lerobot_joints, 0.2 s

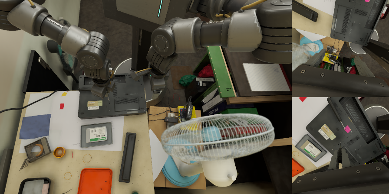R joints 103 5 -109 107 -69 7 103, 449 -41 862, 0 0 -100, -100 3 0, 10. L joints 124 17 -121 136 -54 9 138, 374 149 927, 0 0 -100, -91 -42 0, 92. Torso joints 666. Base. Camera 681 157 1529, -38 -3 -92, -32 94 10
{"right_j1.pos": 102.9, "right_j2.pos": 4.8, "right_j3.pos": -109.2, "right_j4.pos": 107.3, "right_j5.pos": -69.0, "right_j6.pos": 6.9, "right_j7.pos": 103.0, "right_grip.pos": 9, "left_j1.pos": 123.6, "left_j2.pos": 17.3, "left_j3.pos": -121.1, "left_j4.pos": 135.9, "left_j5.pos": -54.0, "left_j6.pos": 9.3, "left_j7.pos": 137.8, "left_grip.pos": 84, "t1.pos": 666.1, "forward.pos": 0.0, "left.pos": 0.0, "turn_left.pos": 0.0}

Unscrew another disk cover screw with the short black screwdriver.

{"right_j1.pos": 101.9, "right_j2.pos": 5.1, "right_j3.pos": -108.0, "right_j4.pos": 107.1, "right_j5.pos": -70.5, "right_j6.pos": 6.4, "right_j7.pos": 134.7, "right_grip.pos": 0, "left_j1.pos": 123.4, "left_j2.pos": 17.2, "left_j3.pos": -121.1, "left_j4.pos": 135.8, "left_j5.pos": -54.0, "left_j6.pos": 9.1, "left_j7.pos": 137.8, "left_grip.pos": 84, "t1.pos": 667.0, "forward.pos": 0.2, "left.pos": 0.0, "turn_left.pos": 0.0}
